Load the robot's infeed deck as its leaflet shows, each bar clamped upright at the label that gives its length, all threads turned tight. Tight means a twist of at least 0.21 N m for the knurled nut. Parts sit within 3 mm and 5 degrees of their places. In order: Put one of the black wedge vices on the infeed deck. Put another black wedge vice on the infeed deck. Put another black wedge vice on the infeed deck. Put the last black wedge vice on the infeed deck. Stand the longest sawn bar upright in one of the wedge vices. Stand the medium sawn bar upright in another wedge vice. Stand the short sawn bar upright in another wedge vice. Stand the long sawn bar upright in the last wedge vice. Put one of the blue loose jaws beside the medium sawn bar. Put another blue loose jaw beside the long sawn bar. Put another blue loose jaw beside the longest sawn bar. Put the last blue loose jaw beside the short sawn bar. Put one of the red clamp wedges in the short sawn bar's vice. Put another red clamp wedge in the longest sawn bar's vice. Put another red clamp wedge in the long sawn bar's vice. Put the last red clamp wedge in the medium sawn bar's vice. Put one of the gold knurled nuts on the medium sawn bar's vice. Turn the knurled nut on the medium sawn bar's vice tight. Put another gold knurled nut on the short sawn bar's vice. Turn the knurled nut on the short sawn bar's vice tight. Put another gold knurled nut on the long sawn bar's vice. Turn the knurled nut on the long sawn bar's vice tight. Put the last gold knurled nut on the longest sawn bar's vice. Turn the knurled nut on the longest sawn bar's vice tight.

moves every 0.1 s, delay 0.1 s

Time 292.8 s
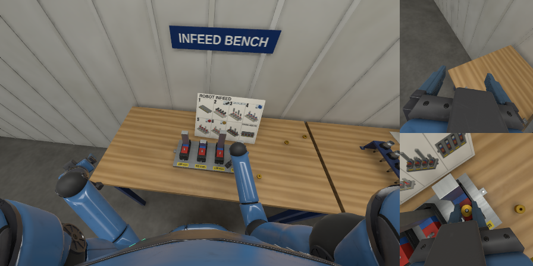C553 R557691360531587538579499438027e550652257 L367646321443560557568495573094e448652239

R500500497500554500510
R500500497501545500508
R499500498501531500500
R499499500501506501500
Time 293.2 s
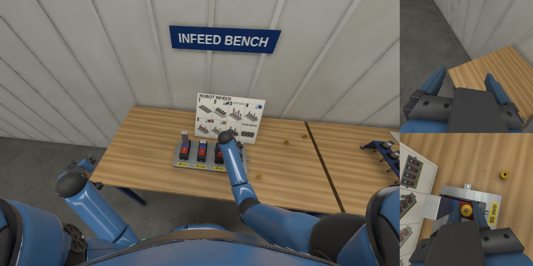C553 R557692359550586509519499402036e546648274 L367646321443560557568495573094e448652239

R500499501500481501500
R500500501500461501500
R499499501500449500500
R499499501501447500500
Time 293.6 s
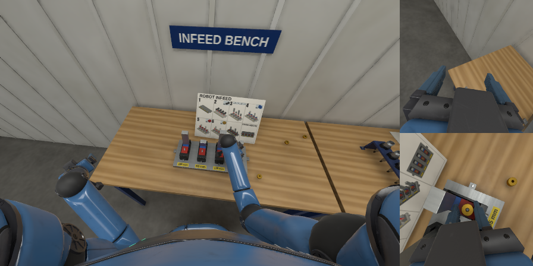C553 R557692360542587525552499415035e547649269 L367646321443560557568495573094e448652239

R499500502501449500500
R498500502500451500500
R497500502500453500500
R497500501500454500500
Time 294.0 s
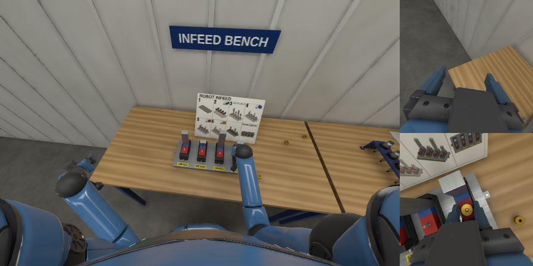C553 R556691360512587548597500475035e551652254 L367646321443560557568495573094e448652239

R498500499500454500500
R498500499501454500500
R498500499500453500500
R498500499500450500500
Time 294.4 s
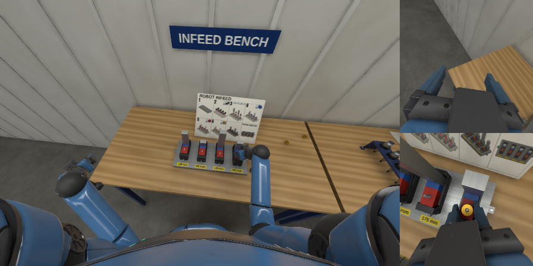C553 R555692360478587545590500543035e553652255 L367646321443560557568495573094e448652239

R498500499500447500500
R498500498500444500500
R499499498500449500465
R500499498500461500500
